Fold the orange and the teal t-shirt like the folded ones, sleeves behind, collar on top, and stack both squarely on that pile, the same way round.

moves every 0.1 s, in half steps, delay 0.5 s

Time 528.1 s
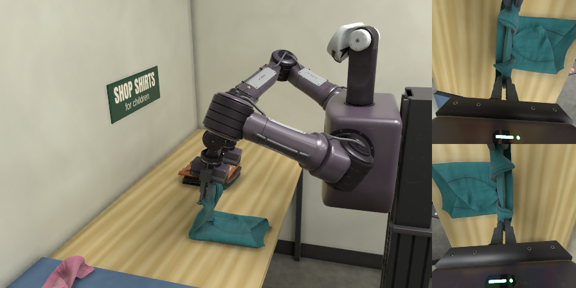C520 R498653572480598507407479531004e558564621 L486653538480598507593521470008e506563463

R536520487502500506500 L536520487502500506500
R538522486502500506500 L536522487502500506500
R536524487501500506500e493504494 L534524488502500506500e499504507
R532528488501500508500 L531528487502500506500
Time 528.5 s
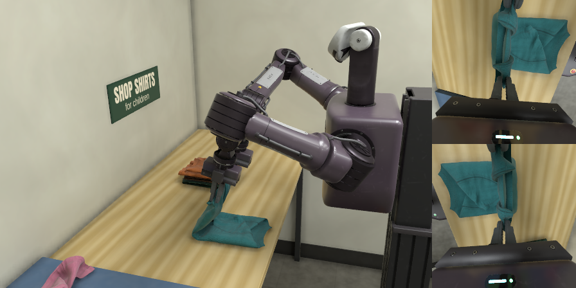C520 R506654570475597508408474531004e560564622 L494654536475596508591526469007e506563462

R528528490503500507500 L530530489502500506500
R526530489502500506500 L527530491502500506500
R524532490502500506500 L524532490501500506500
R523534492502500506500 L522534491501500506500
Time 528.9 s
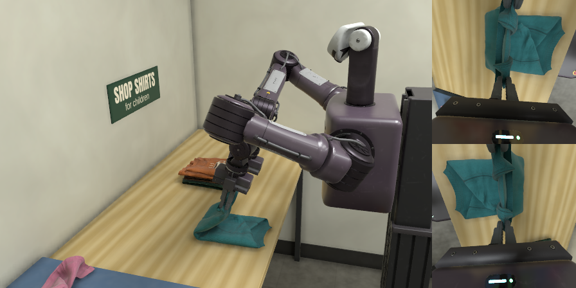C520 R513660567471595510410470530004e559565622 L502660534471595510590531470007e505564462

R519536494503500507500 L519536494503500507500
R517536493501500508500 L517536495503500507500
R513536495501500506500 L515536494502500506500
R512534497502500506500 L511534495502500506500e494520527
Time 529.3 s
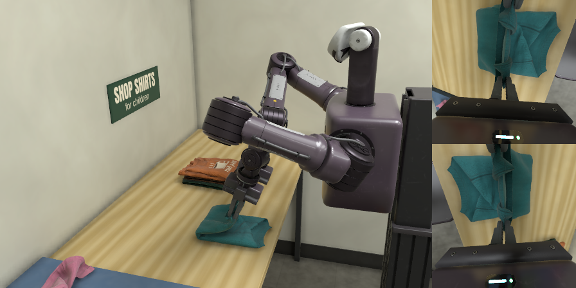C520 R519667565467594511411465530004e555567620 L507667531467594511589535470007e504567465

R508530499502500506500 L508530499502500506500e496516526
R506526498502500506500 L506526498502500504500
R504520498 L504520498502500504500
R502514499502500504500 L502516499
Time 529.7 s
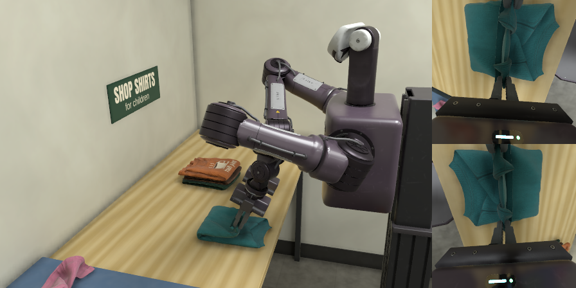C520 R522675564462592512413460529004e551572617 L511675530462592513587540471007e502572471

R502508499
hold
hold
R502498499499500498507 L502500499497500499497
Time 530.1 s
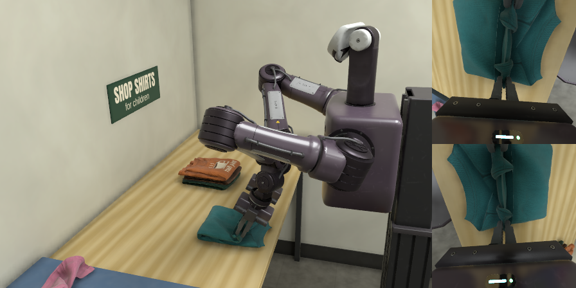C520 R523681564459590514414457529004e547576613 L512681530459590514585543471007e501575476

R500500500498500496510e507494510 L502500499498500496500
R500500500498500494504 L502500499498500494500
R502500499497500493507 L502500499497500493510
R504498498496500491500 L502498499497500493504
R504500498498500490504 L504498498496500491511
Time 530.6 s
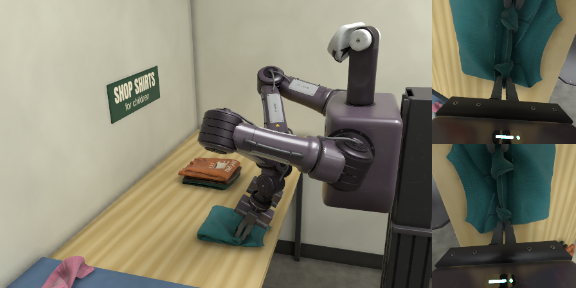C520 R523682563458590514415456529004e546577613 L512682530459590514585544471007e501576477

R502500499498500490500 L504500500498500490500
R504500498495500489514 L503502501498500490505
R504500498495500489500 L504502498496500491500
R504502498496500491503 L504500498495500489508
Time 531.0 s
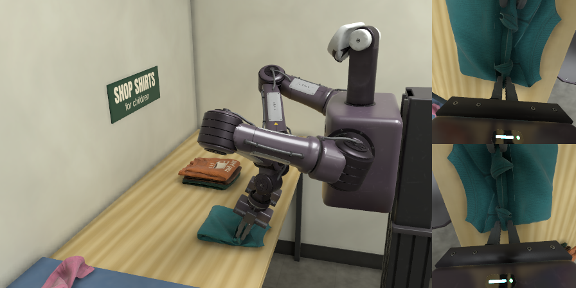C520 R523682564463592512413461530007e548576616 L512682530463592512587539470005e501576474

R504502498495500489500 L504500498495500489500
R504502498496500486500 L504502498497500488500
R506502498496500486500 L506504498496500486500
R507502497495500487500 L507504497495500487500
